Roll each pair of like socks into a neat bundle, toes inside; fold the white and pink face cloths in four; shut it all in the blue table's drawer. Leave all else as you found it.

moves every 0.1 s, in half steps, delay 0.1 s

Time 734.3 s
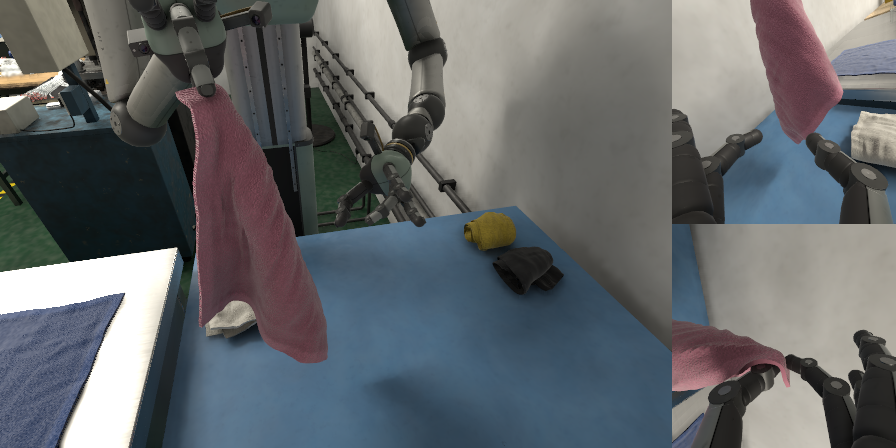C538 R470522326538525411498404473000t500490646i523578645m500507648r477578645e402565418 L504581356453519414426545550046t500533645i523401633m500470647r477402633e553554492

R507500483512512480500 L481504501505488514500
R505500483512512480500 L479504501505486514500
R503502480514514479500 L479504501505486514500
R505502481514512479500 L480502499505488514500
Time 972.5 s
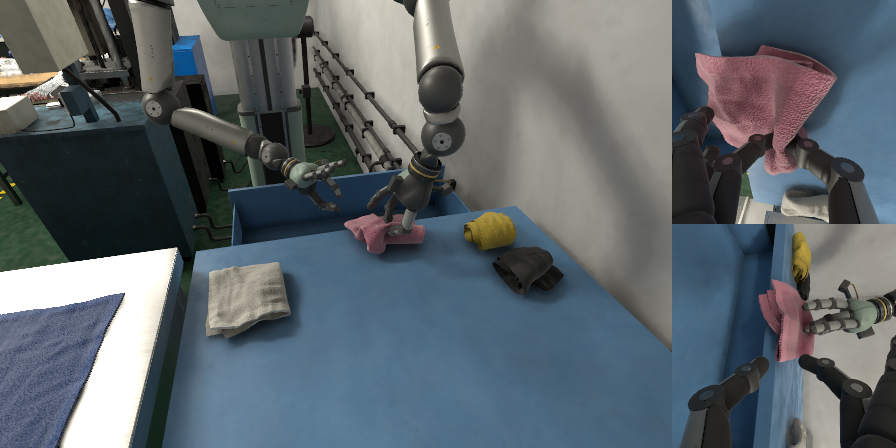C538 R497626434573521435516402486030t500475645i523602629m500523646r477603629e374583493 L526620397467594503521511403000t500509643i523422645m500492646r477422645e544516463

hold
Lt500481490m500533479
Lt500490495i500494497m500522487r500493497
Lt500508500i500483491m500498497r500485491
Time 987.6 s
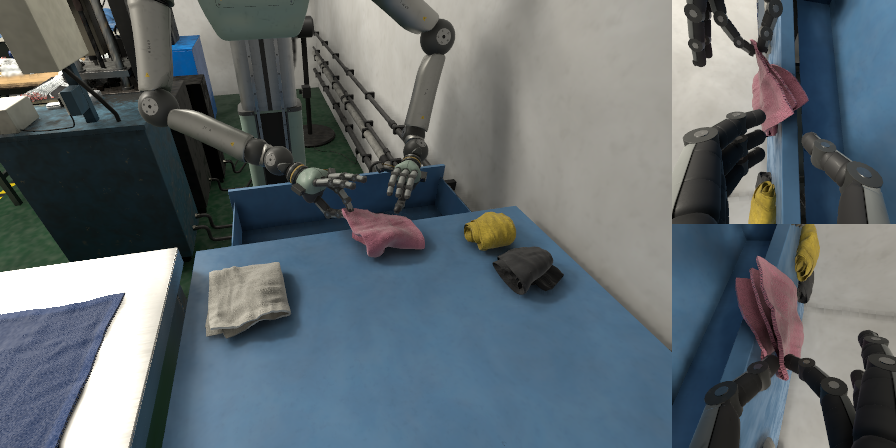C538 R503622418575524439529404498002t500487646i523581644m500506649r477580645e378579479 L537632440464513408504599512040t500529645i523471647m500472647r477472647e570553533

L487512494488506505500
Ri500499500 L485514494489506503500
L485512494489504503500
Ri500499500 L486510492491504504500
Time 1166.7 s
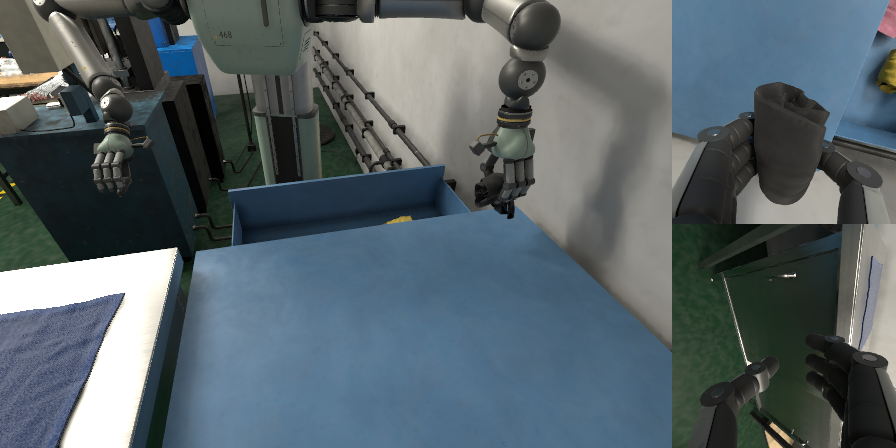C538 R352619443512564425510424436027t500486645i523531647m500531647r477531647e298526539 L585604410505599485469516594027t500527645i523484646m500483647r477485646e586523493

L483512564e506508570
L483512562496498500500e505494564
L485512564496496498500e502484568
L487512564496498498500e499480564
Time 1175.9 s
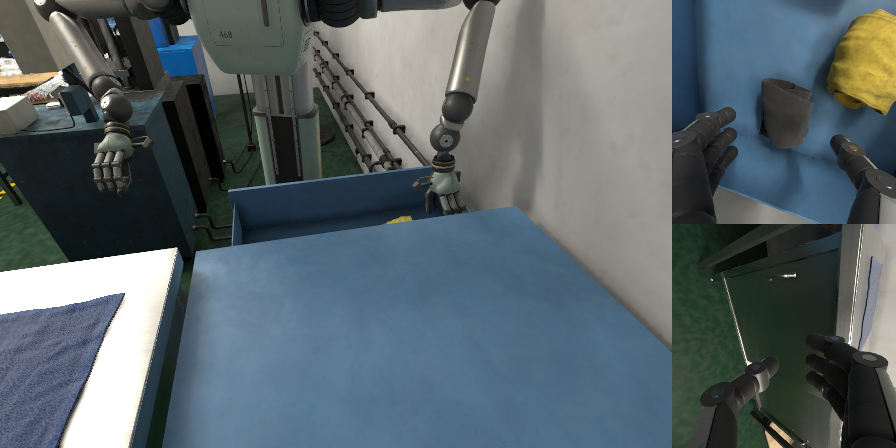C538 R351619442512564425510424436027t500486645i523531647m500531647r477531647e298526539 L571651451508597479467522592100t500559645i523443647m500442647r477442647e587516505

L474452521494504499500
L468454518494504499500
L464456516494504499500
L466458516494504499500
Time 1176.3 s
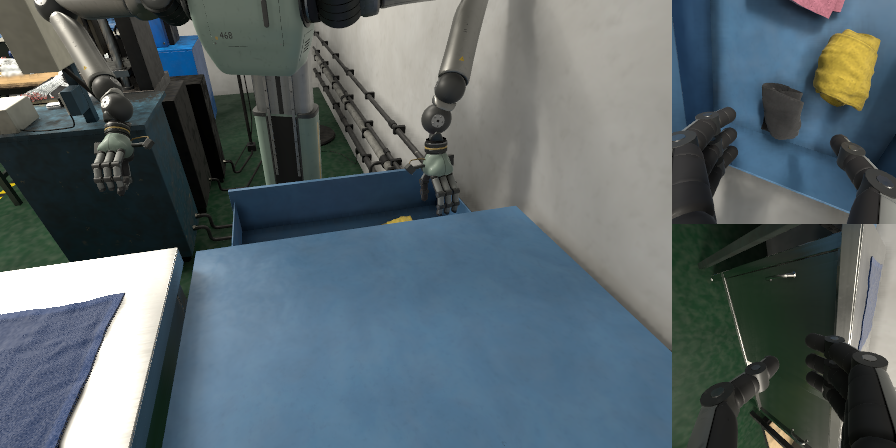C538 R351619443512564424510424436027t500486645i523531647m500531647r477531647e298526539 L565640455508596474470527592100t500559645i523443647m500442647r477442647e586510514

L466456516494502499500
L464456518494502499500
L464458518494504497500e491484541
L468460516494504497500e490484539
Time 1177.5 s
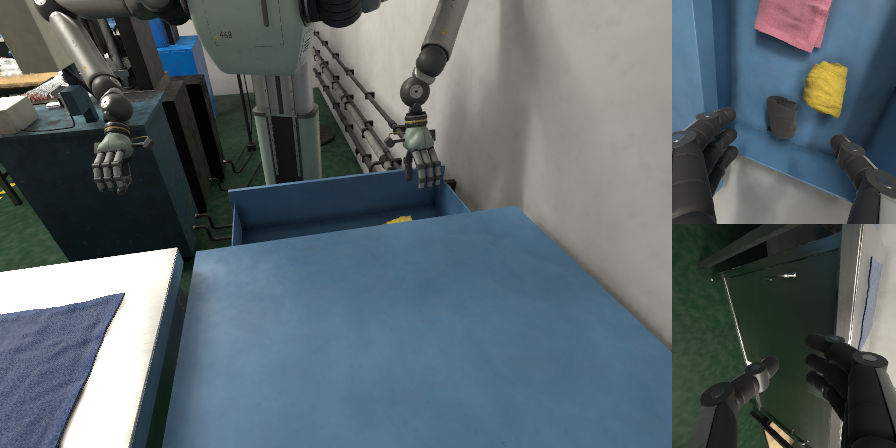C538 R351619443512564424510424436027t500486645i523531647m500531647r477531647e298525539 L554627460510594467474534590100t500559645i523443647m500442647r477442647e583504524

R502474502e500476498 L500502502e508490479
R502470500e500472500 Le508488477
R500462500e500466502 Le509488477
R500462502e500462500 Le509486473
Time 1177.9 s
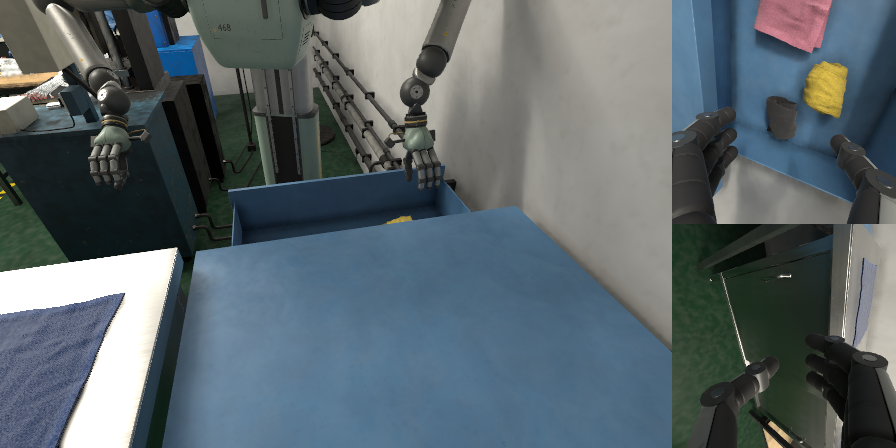C538 R351613443512565425510424436027t500486645i523531647m500531647r477531647e298518539 L554627460510594467474534590100t500559645i523443647m500442647r477442647e585501520

R500458502e500460498 Le508482465
R500462502e500462498 Le508482463
R500462502e500462500 Le506484465
R500466502e500466500 L500498502e505486469
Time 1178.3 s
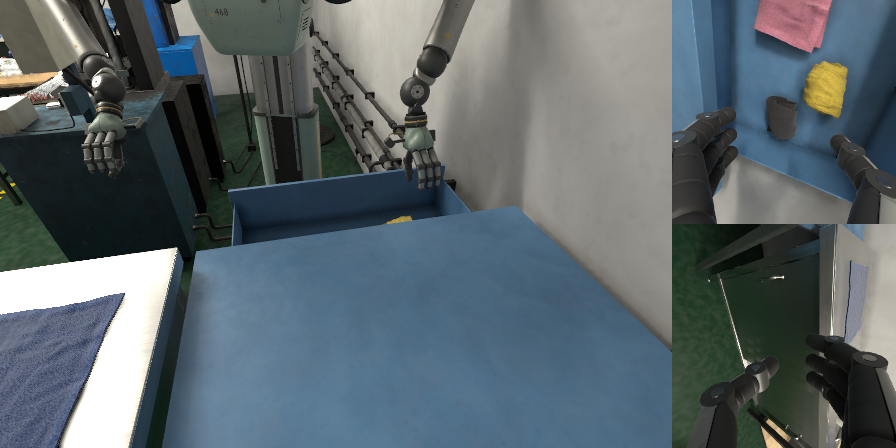C538 R351604443512564424510424436027t500486645i523531647m500531647r477531647e298510539 L554627460510594467474534590100t500559645i523443647m500442647r477442647e586498512

R500472502e500472500 Le503488473
R500478500e500478500 L500498502e502490480
R500484502e500486500 Le503496488
R498492502
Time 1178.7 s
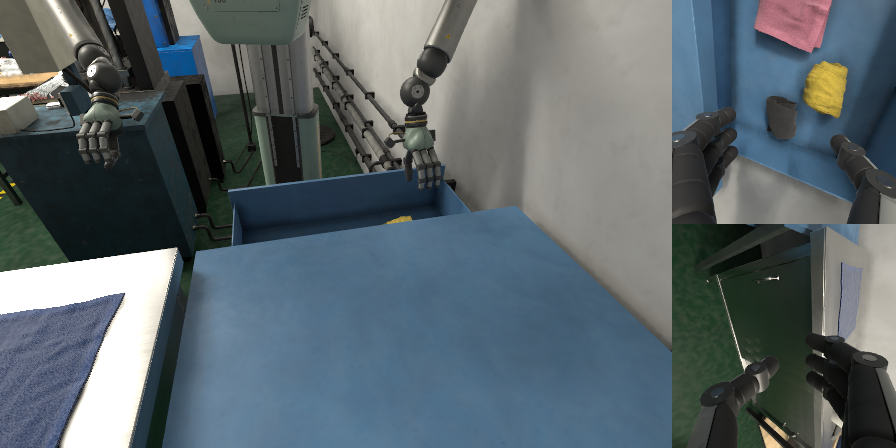C538 R352599442512564425510424436027t500486645i523531647m500531647r477531647e298505539 L554627460510594467474534590100t500559645i523443647m500442647r477442647e587496508

hold
hold
hold
hold
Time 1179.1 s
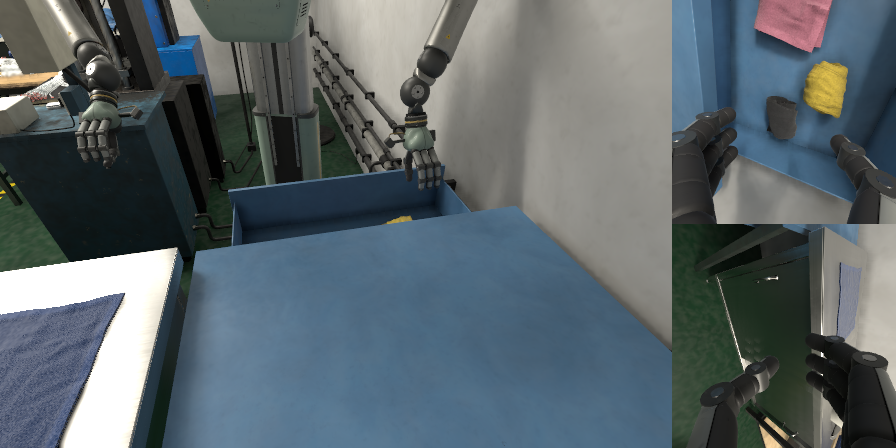C538 R351598443512564425510424436027t500486645i523531647m500531647r477531647e298505539 L554627459510594467474534590100t500559645i523443647m500442647r477442647e587496508

L498498500
L498498498500502500500 B500500502
R500498502 L497498492 B499499504
L495498489500502500500 B499499507
L492498485500504500500 B499499509
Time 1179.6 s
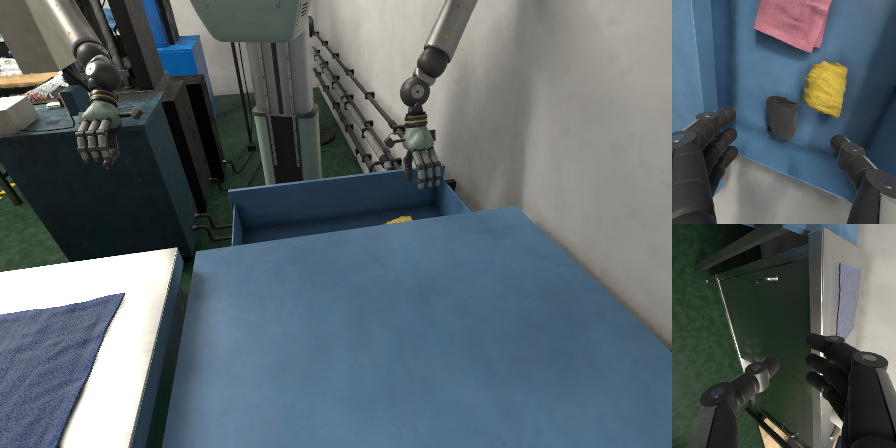C538 R352598442513564425511424436027t500486645i523531647m500531647r477531647e298505538 L554627459510594467474534590100t500559645i523443647m500442647r477442647e587496508

L490498483500504500500 B498499511
L490500477500506500500 B498498512
L488500475500506500500 B498498514
L486498471500506500500 B498498517
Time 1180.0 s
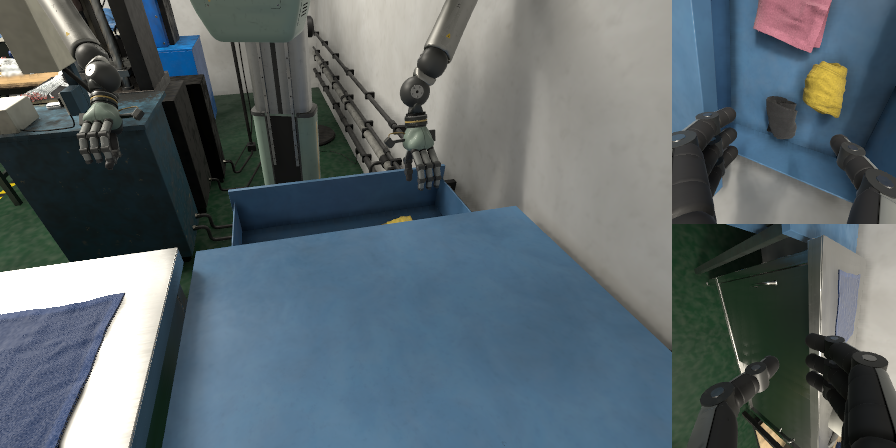C538 R355598440515564425513424437027t500486645i523531647m500531647r477531647e297505533 L554627459509594467475534590100t500559645i523443647m500442647r477442647e587498511

L484498467500508500500 B497498518
L484498465500508500500 B497497519
L483498465500508500500 B497497521
L481498462500508500500 B497497522
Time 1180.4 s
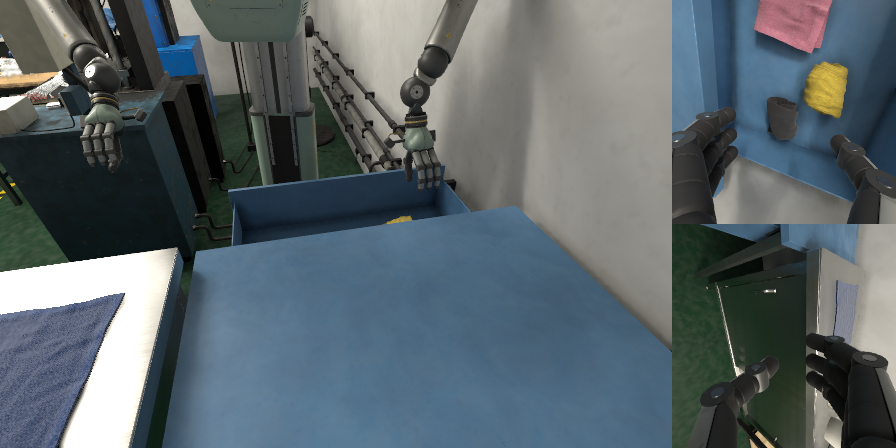C538 R359598436519565426517424438027t500486645i523531647m500531647r477531647e296505526 L554627459509594467474534591100t500559645i523443647m500442647r477442647e588501516

L480500460500510500500 B496497523
L479500458498510500500 B496497523
L479498459498510500500 B496497523
L480498459500508500500 B497497523
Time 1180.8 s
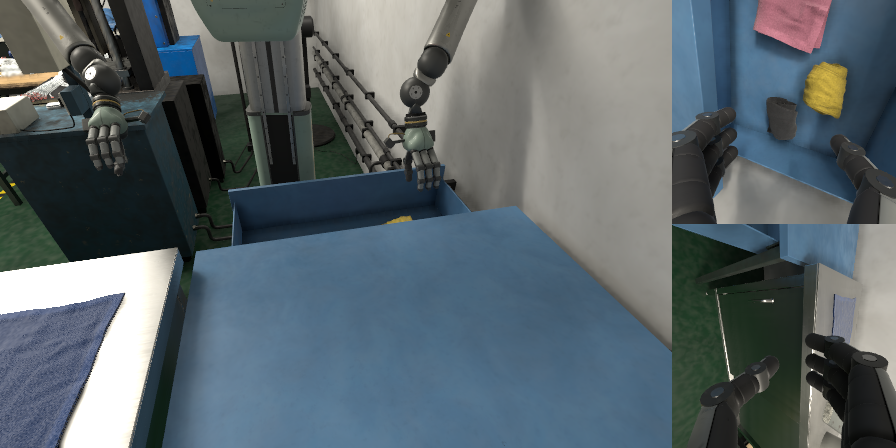C538 R365598432524564428521424439027t500486645i523531647m500531647r477531647e296505517 L554627459509594467475534590100t500559645i523443647m500442647r477442647e588504520

L479498459500508500500 B497497524
L480498456500510500500 B497497524
L480498458500510500500 B496497523
L480498461500508500500 B496497522
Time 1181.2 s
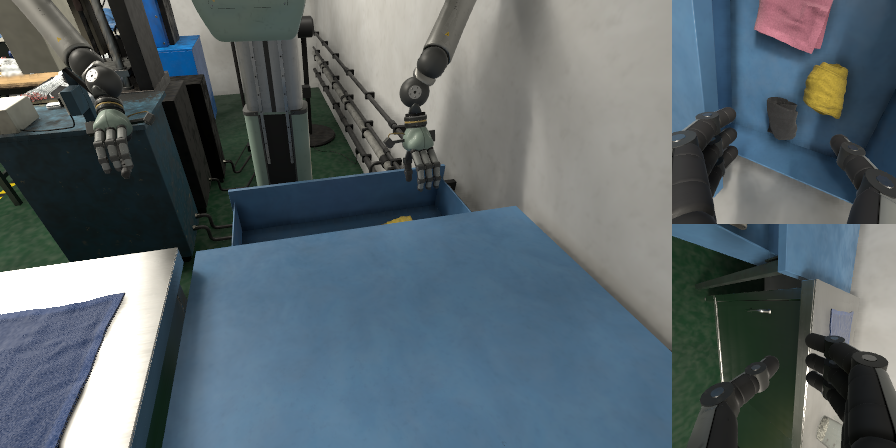C538 R371598428530565430525424441027t500486645i523531647m500531647r477531647e297505508 L554627459510594467475534590100t500559645i523443647m500442647r477442647e588507524

L481498465500508500500 B497497521
L483500465500508500500 B497498520
L484500465500508500500 B497498519
L485500469500508500500 B497498518
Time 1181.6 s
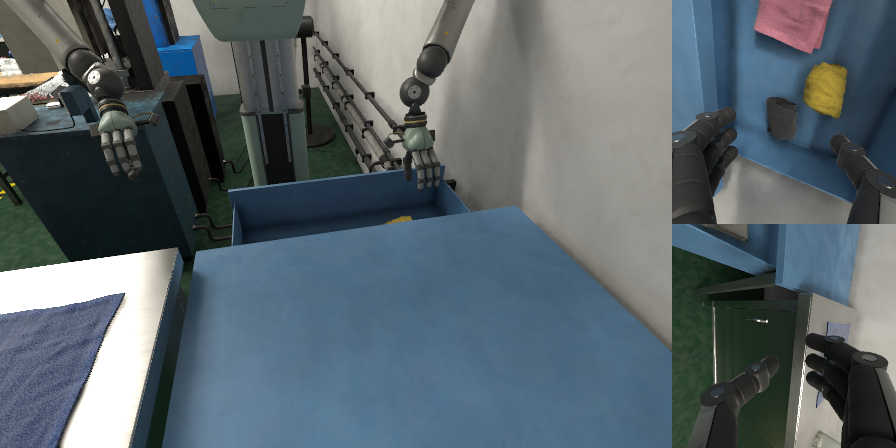C538 R377598426534564432529424442027t500486645i523531647m500531647r477531647e298505501 L554627459510594467474534590100t500559645i523443647m500442647r477442647e587509527

L487498473500506500500 B498498516
L487496477500506500500e498502471 B498498514
L490498479 B498498512
L492498484500504500500 B498498510
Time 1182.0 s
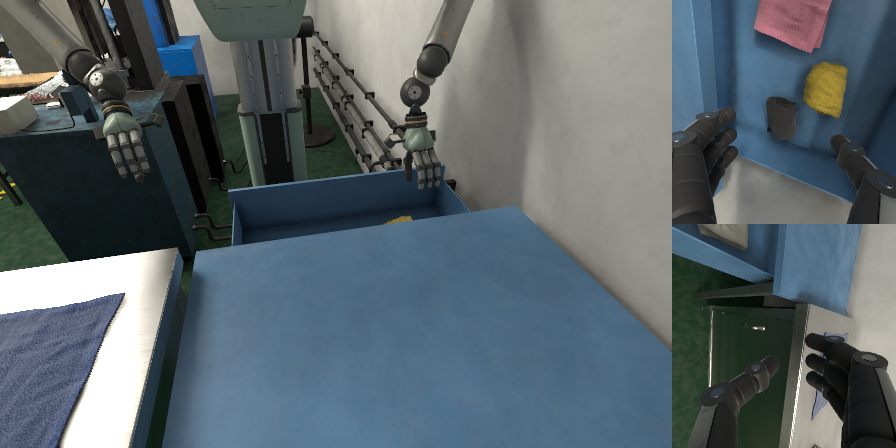C538 R382598424537564433532424444027t500486645i523531647m500531647r477531647e298505496 L554627459510594467474534591100t500559645i523443647m500442647r477442647e586510528

L492498490 B499499508
L496498493498502500500 B499499506
L498500493 B500500504
hold
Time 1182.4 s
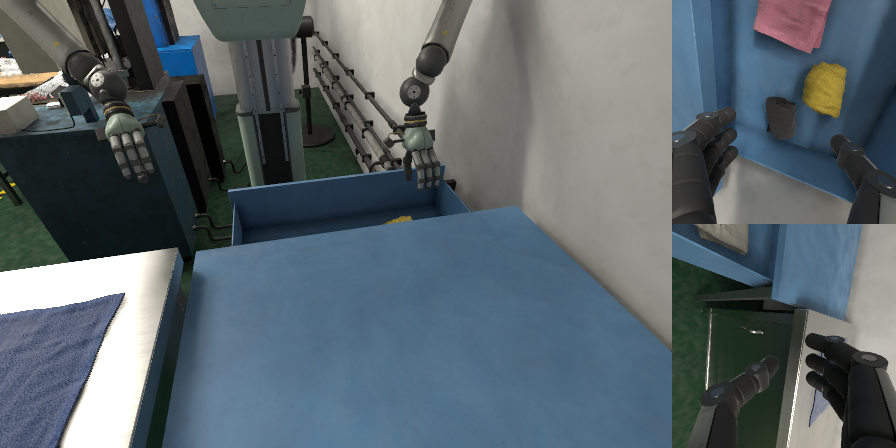C538 R384598423539564434533424444027t500486645i523531647m500531647r477531647e299505493 L554627459510594467474534590100t500559645i523443647m500442647r477442647e586511530

hold
hold
hold
L497498505498500499500t500499500
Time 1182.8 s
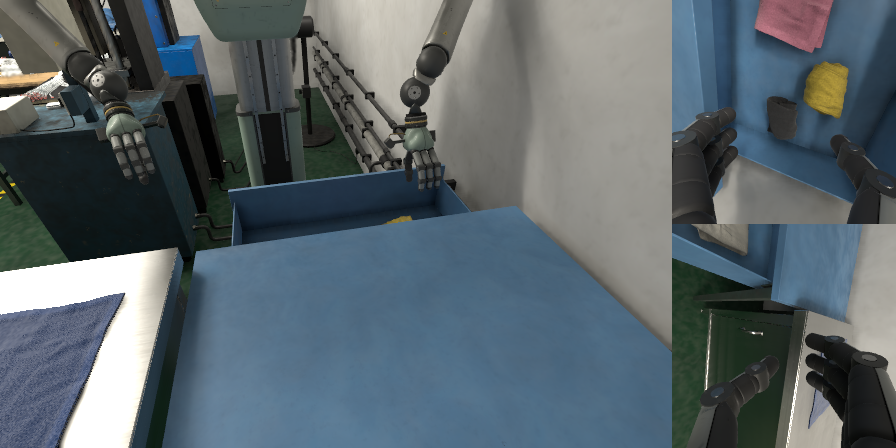C538 R384598423539564434533424444027t500486645i523531647m500531647r477531647e299505493 L554627459510594467474535590100t500559645i523443647m500442647r477442647e586511529

L481496516492502498500t500494500i500504500m500503500r500504500
L466492528486502496500t500491500i500507500m500507500r500507500
L458490534485502496500t500489500i500510500m500510500r500510500
L458488534485502496500t500491500i500511500m500511500r500511500
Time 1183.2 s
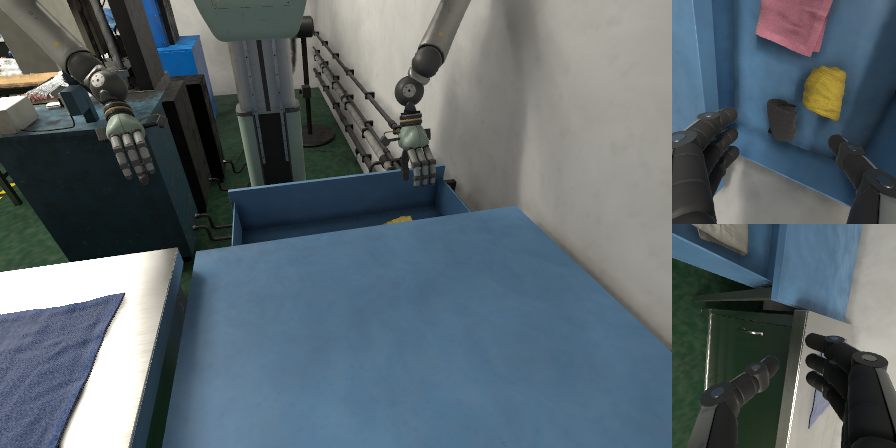C538 R384598423539564434533424444027t500486645i523531647m500531647r477531647e299505493 L549626463511591461476541588090t500554645i523447647m500446647r477446647e586511534

L458490534483502495500i500512500m500512500r500512500
L457490536482502497500t500496500i500512500m500512500r500512500
L458490534484502498500t500495500i500512500m500512500r500512500
L458490532483502495500t500493500i500512500m500512500r500512500
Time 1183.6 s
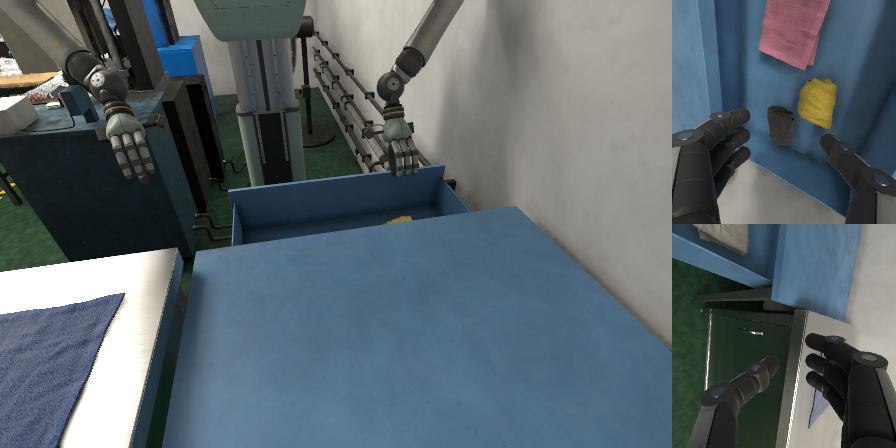C538 R384598423539564434533424444027t500486645i523531647m500531647r477531647e299505493 L540624470513586450478552583070t500547645i523460647m500460647r477460647e586513538

L458490532483502495500t500492500i500512500m500512500r500512500e491548495
L460490535483502495500t500491500i500505500m500505500r500505500e486564492
L462494533483502495500t500490500i500505500m500505500r500505500e480576489
L462500533481502495500t500489500m500504500r500503500e475586493
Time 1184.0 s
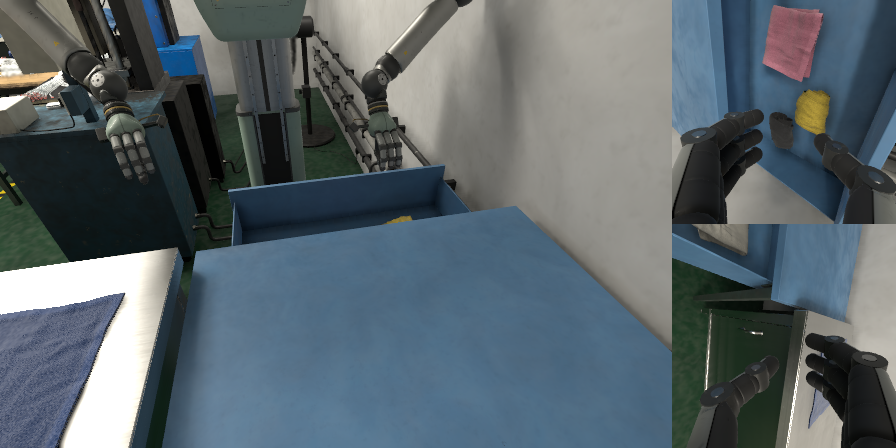C538 R384598423539564434533424444027t500486645i523531647m500531647r477531647e299505493 L531622477514579440481561577051t500539645i523471647m500470647r477471647e583525537

L462502533481502495500t500498500m500503500e466588503
L462502533481500495500t500491498i500507499m500507499r500507499e462586517
L465502532483500495500t500498500i500501500m500501500r500501500e462572540
L465502530485500496500t500495500e463556567
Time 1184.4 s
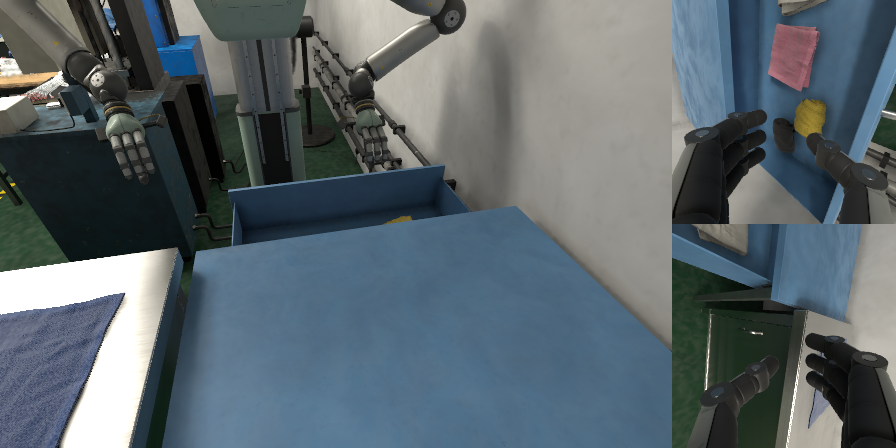C538 R384598423539564434533424444027t500486645i523531647m500531647r477531647e299505493 L522622484515570431484571569038t500531645i523476646m500475647r477475646e575542541

L467502530485502496500t500493499i500502499m500502499r500502499e459544582
L463504536485502496500t500498500i500498500m500499500r500499500e456538586
L461504537485502496500e454534579
L461504537482502497500e452530572
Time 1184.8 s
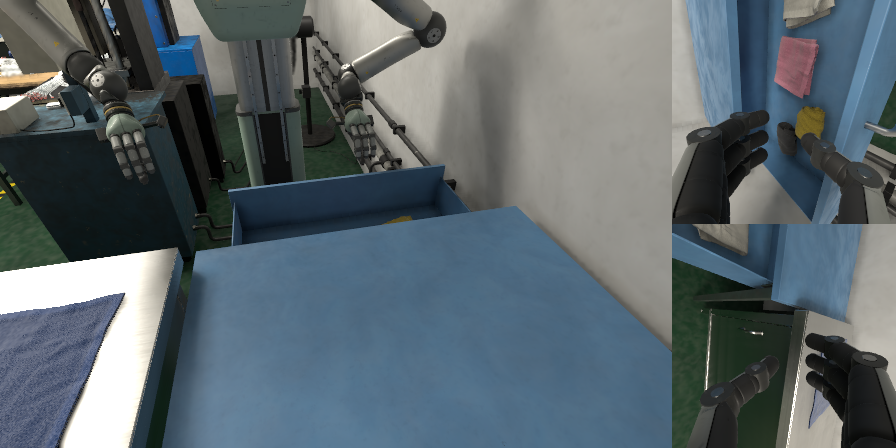C538 R384598423539564434533424445027t500486645i523531647m500531647r477531647e299505493 L515623490517562423487579560033t500526644i523476646m500476646r477476646e566551558

L463508538482500497500e452526564
L464514540485500496500m500499500e450524557
L466518543485500496500e448522554
L468522543482500497500e447520552
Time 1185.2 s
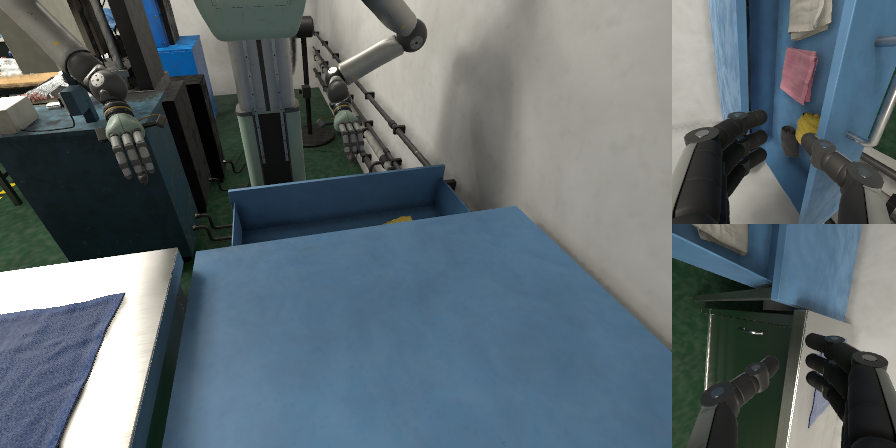C538 R384598423539564434533424445027t500486645i523531647m500531647r477531647e299505493 L507625498518551416490586550035t500527644i523474646m500475647r477475646e555556571

L467524545482500497500e445518550
L469524546484500498500e442516547
L473530538486502496500e442514540
L478540529486502496500e439516533
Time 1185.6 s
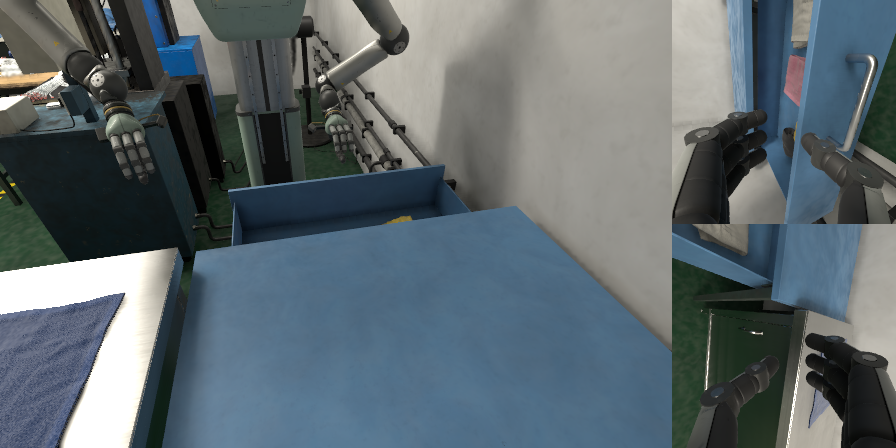C538 R384598423539564434533424445027t500486645i523531647m500531647r477531647e299505493 L500630507519540410492592539036t500527644i523474646m500474647r477475646e543560581

L484550521488500499500e436518530
L487556517490500499500e430516529
L490560514492500498500e424516527
L493560511494500498500e427518518
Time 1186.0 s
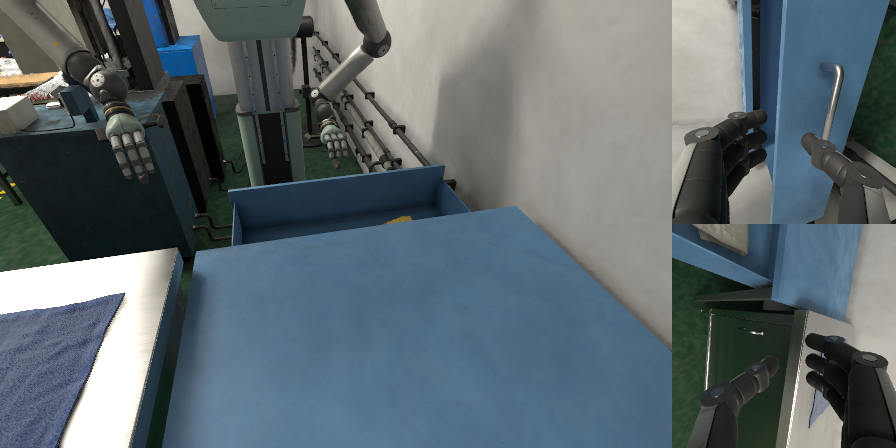C538 R384598423539564434533423445027t500486645i523531647m500531647r477531647e299505493 L496641511519531407494595531036t500527644i523474646m500474647r477475646e527564588

L494560507494500498500
L498560501
L501546498e463528476
Le486514484
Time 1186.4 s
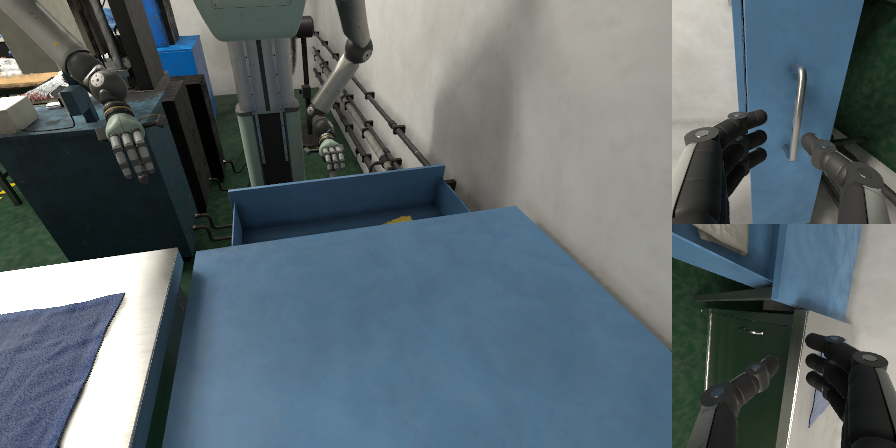C538 R384598423539564434533423445027t500486645i523531647m500531647r477531647e299505493 L495654512520527406495596527036t500527644i523474646m500474647r477475646e515569585

L501504498
L502500501
hold
hold
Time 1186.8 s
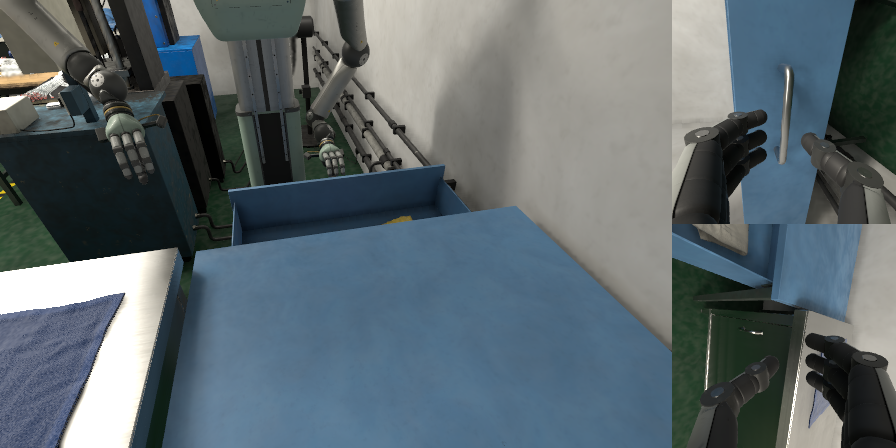C538 R384598423539564434533423445027t500486645i523531647m500531647r477531647e299505493 L495655512520528406495596527036t500527645i523474646m500474647r477475646e515570585

hold
L502500501
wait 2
L507506483
L510512463e493508494
L510514455e488506497
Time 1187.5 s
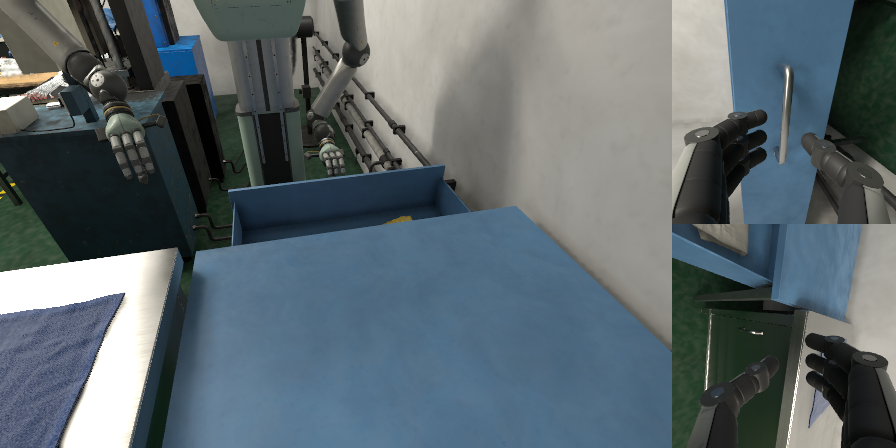C538 R384598423539564434533423445027t500486645i523531647m500531647r477531647e299505493 L496656510520528406495596527036t500527644i523474646m500474647r477475646e515570584

L509514459499500502500e491506495
L508512463
L508508469500500500500
L507504481
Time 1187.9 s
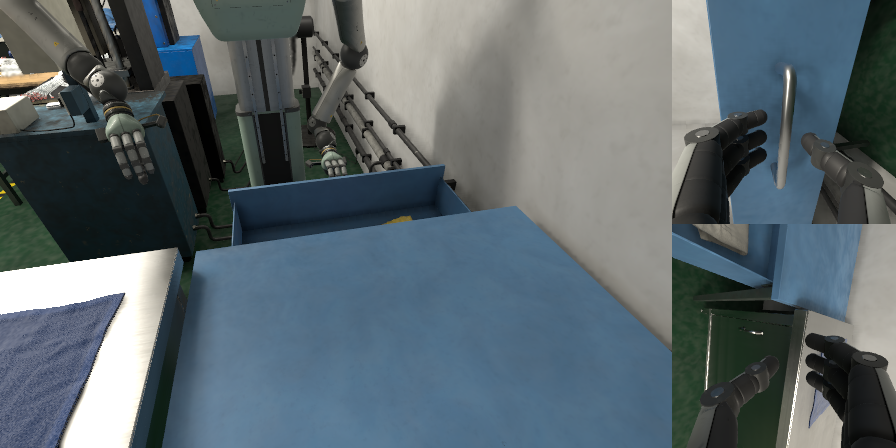C538 R384598423539564434533424445027t500486645i523531647m500531647r477531647e299505493 L497659501520528406494596527036t500527644i523474646m500474647r477475646e514572582

L503502495
hold
hold
L502502494
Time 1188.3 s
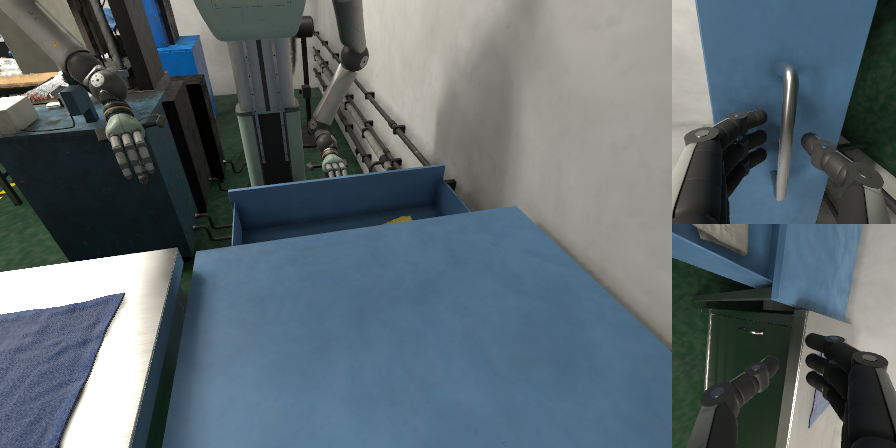C538 R384598423539564434533423445027t500486645i523531647m500531647r477531647e299505493 L498659499520528406494596527036t500527645i523474646m500474647r477475646e514572581

L503502488
L506502485
L506502487
L507500481
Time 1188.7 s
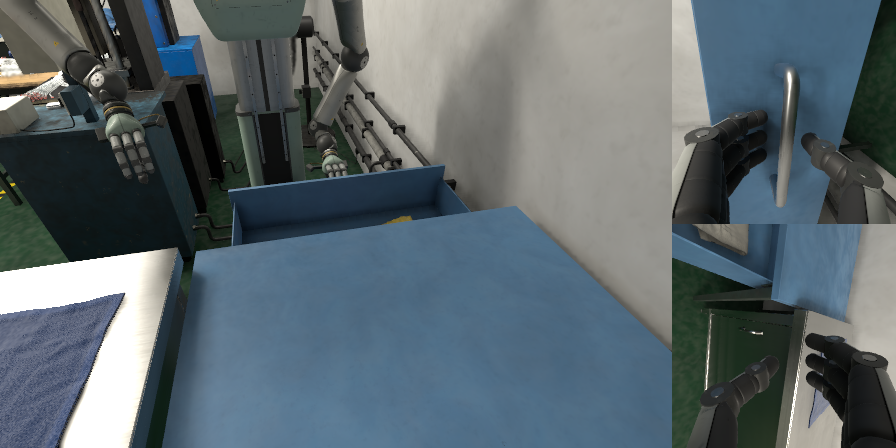C538 R384598423539564434533423445027t500486645i523531647m500531647r477531647e299505493 L498659498519527406495596527035t500527644i523475646m500475646r477475646e514573581

L507500473i500499501
L509502467m500498501r500498501
L510502463
L510502461i500497502m500497502
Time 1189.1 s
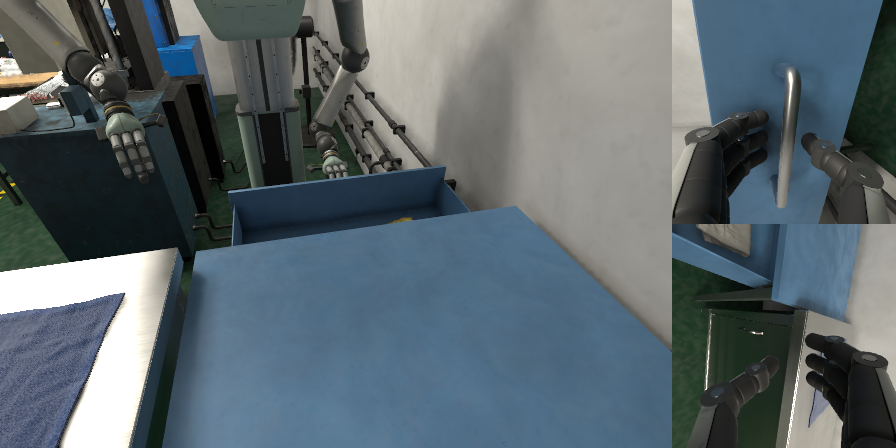C538 R384598423539564434533423445027t500486645i523531647m500531647r477531647e299505493 L499659494519527406495596526035t500527644i523475646m500475646r477475646e515573579

L510502461r500497502
L509502457m500497502
L511500453r500497501
L512500447i500497501m500497501
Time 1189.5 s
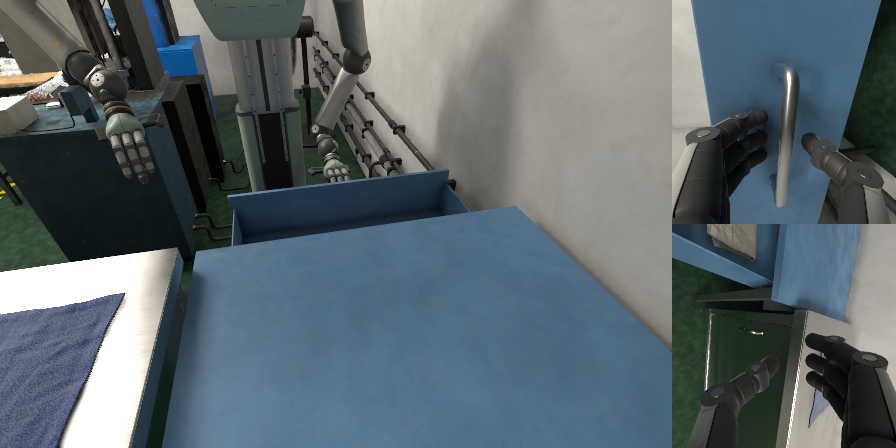C538 R384598423539564434533423445027t500486645i523531647m500531647r477531647e299505493 L500659488520527406495596527035t500527644i523475646m500475647r477475647e516575577

L513500445
L513500443m500496501r500496501
L514500442
L514500442
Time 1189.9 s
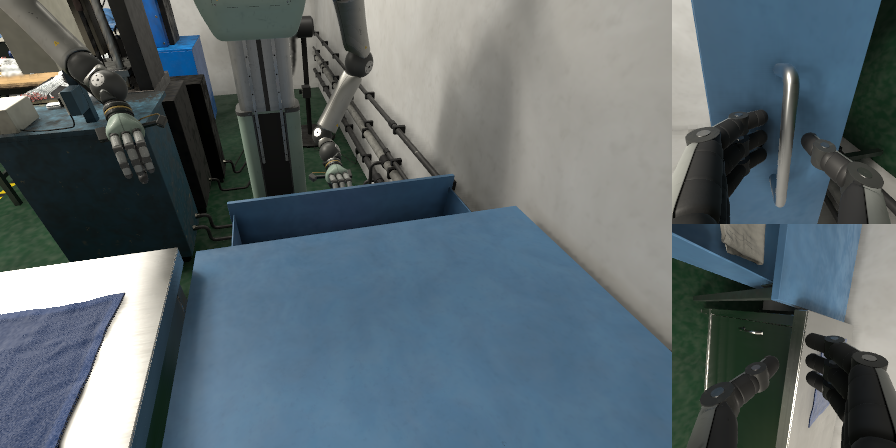C538 R384598423539564434533423445027t500486645i523531647m500531647r477531647e299505493 L502659479519527406495596527035t500527644i523475646m500475647r477475647e518576573

L512500439i500496502
L512500439m500496501
L512500439
L512500441e511512466
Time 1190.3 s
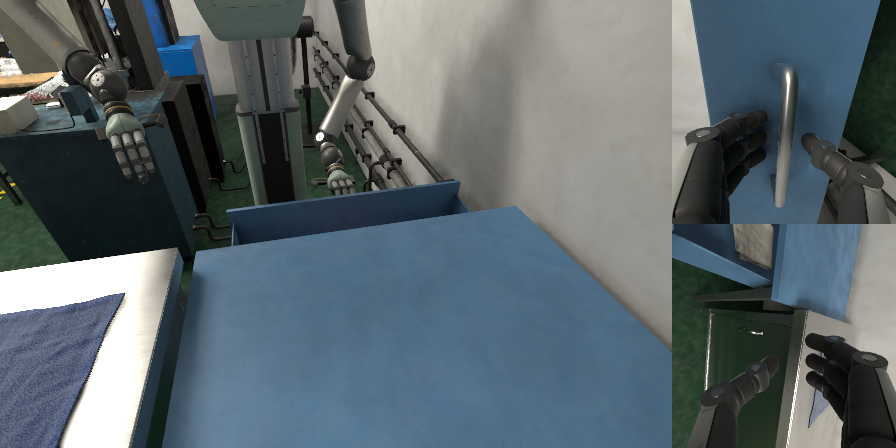C538 R384598423539564434533423445027t500486645i523531647m500531647r477531647e299505493 L504660469519527406494596527036t500527644i523474647m500474647r477474647e519578568

L512500441i500497501
L512500441
L512500441r500497500
L512498441i500497501
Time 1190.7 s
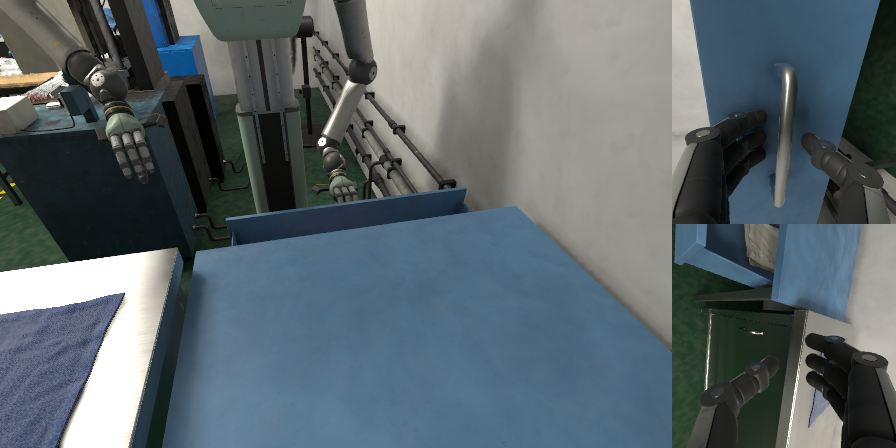C538 R384598423539564434533423445027t500486645i523531647m500531647r477531647e299505493 L506660459519527406494596526036t500527644i523474647m500474647r477474647e520580562

L512498441
L512500441
L512500441
L512498441
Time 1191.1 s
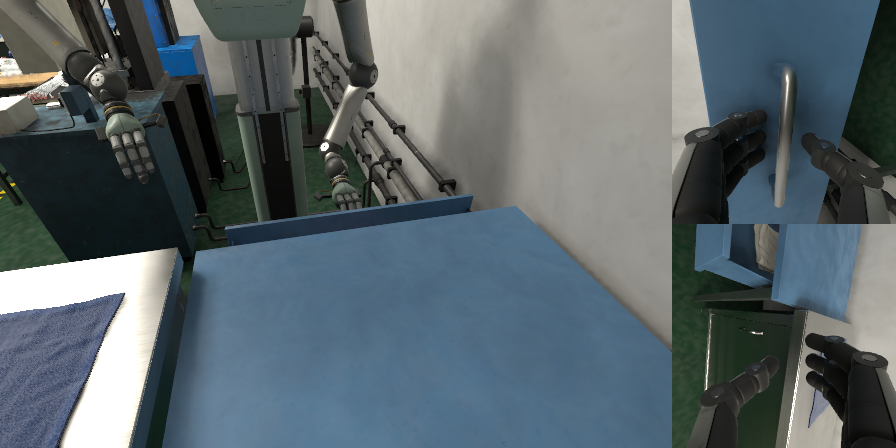C538 R384598423539564434533423445027t500486645i523531647m500531647r477531647e299505493 L508660449519527406494596526037t500527645i523474647m500473647r477473646e520582556

L512498441
L512498441r500498501
L512500441r500499501
L512500441
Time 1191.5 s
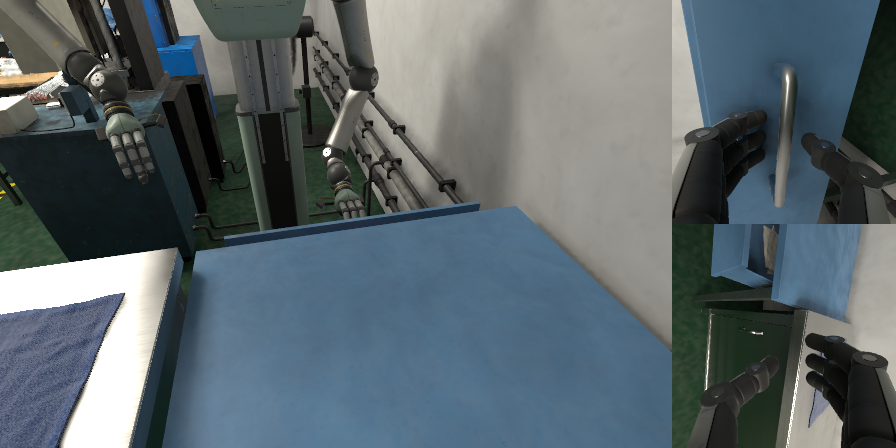C538 R384598423539564434533423445027t500486645i523531647m500531647r477531647e299505493 L510660440519527406494596526037t500527645i523474647m500473647r477473647e520583550

L512498441m500498501
L511498445e501506457
L510500449
L509500453
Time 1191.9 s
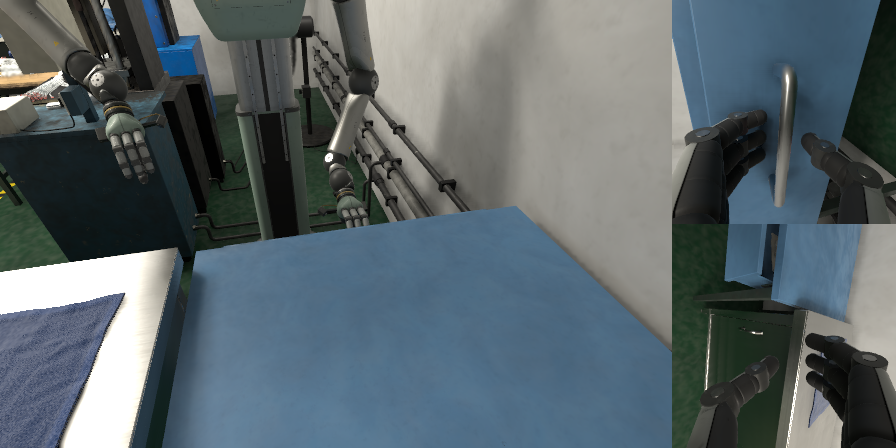C538 R384598423539564434533423445027t500486645i523531647m500531647r477531647e299505493 L511660430520527406495596526036t500527644i523474647m500474647r477473647e520584543

L508500456
L506498462r500500501
L505498466
L506500471i500498501
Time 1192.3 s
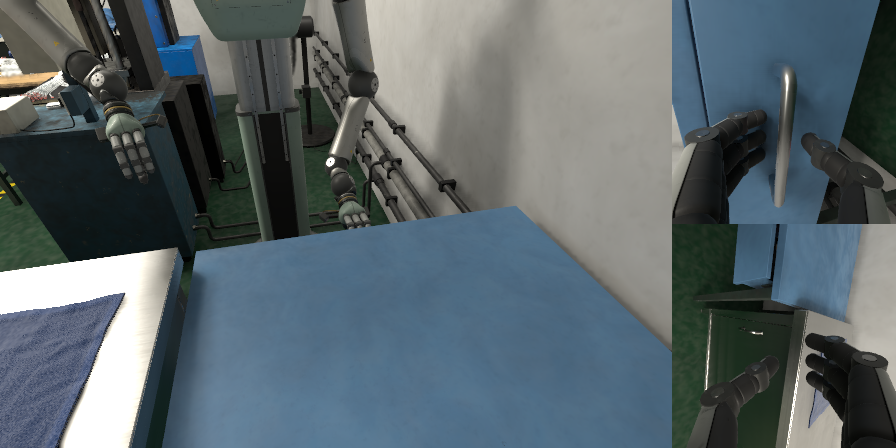C538 R384598423539564434533423445027t500486645i523531647m500531647r477531647e299505493 L513660424520527406495596526036t500527645i523474647m500474647r477474647e519585539

L505500474
L503500480r500499500
hold
hold
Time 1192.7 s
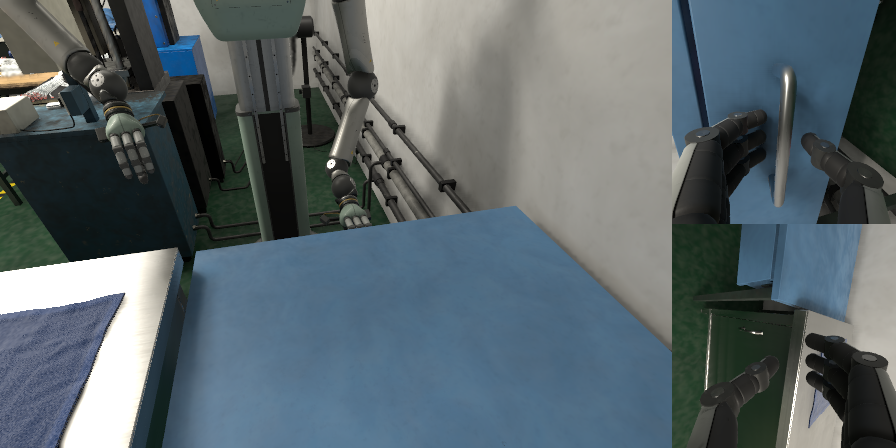C538 R384598423539564434533423445027t500486645i523531647m500531647r477531647e299505493 L513660422520527406494596526037t500527644i523474647m500473647r477474647e519585537

Lm500499500
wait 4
Lr500499500
Lm500499501
hold
hold
hold
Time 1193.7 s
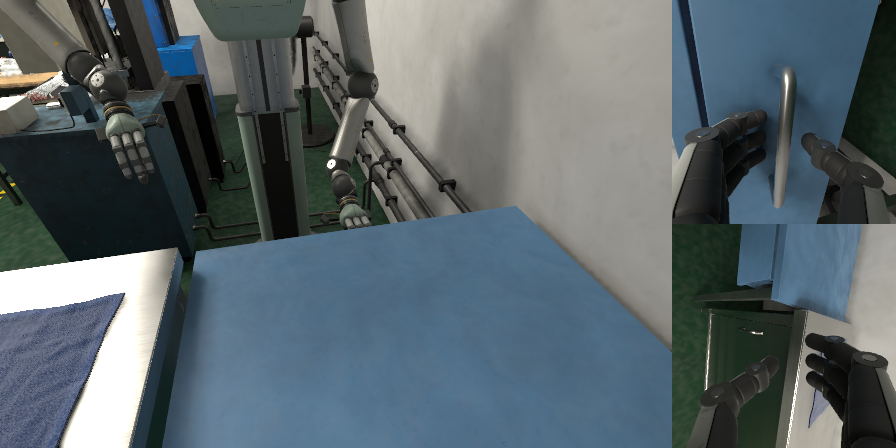C538 R384598423539564434533423445027t500486645i523531647m500531647r477531647e299505493 L513660422519527406494596526036t500527645i523474647m500474647r477474647e519585537

Lm500499501
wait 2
L502498484m500499501
L504498476
L505498472
L505498472
L504500476
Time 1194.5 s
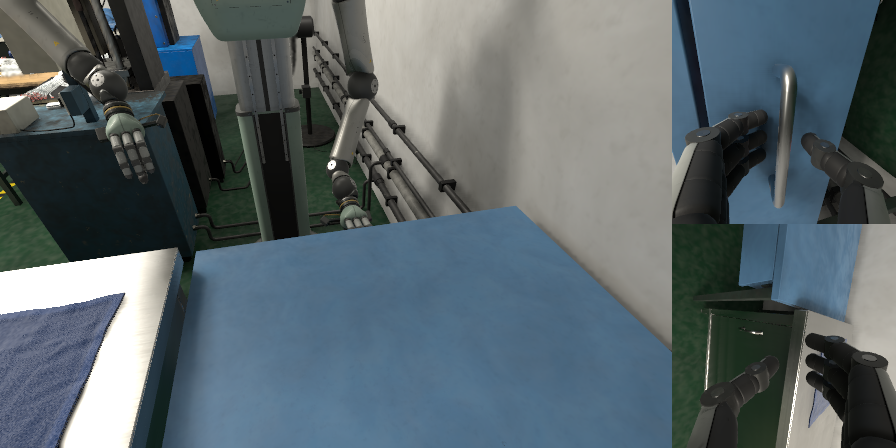C538 R384598423539564434533423445027t500486645i523531647m500531647r477531647e299505493 L513660419519527406494596526035t500527644i523474647m500475647r477474646e519585535

L503500480r500500501
L502498484r500501500
L504498485
L505498481
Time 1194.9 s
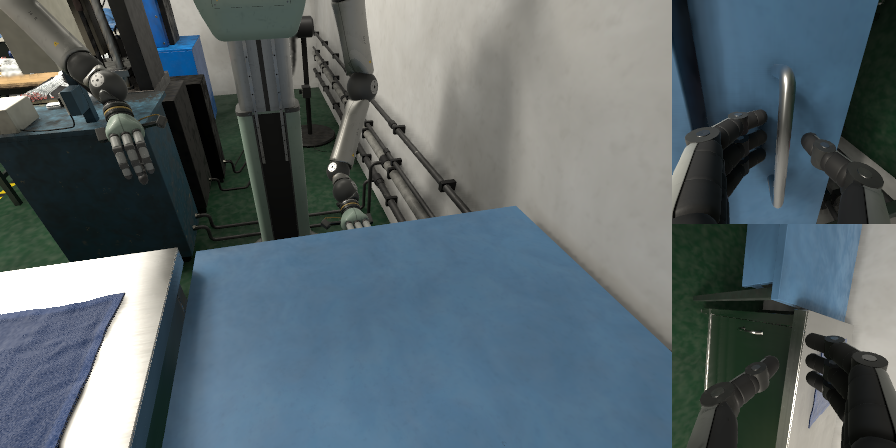C538 R384598423539564434533423445027t500486645i523531647m500531647r477531647e299505493 L514660417519527406494596527035t500527645i523475646m500475647r477474647e518585533

L505498481
L505500481m500497501
L505500481i500496502r500498501
Li500495502m500496501
hold
Lm500495501
Li500494502r500497501
hold
Rt500488500i500553495m500495500r500552495 L503498488t500504500i500490502m500491501r500493501
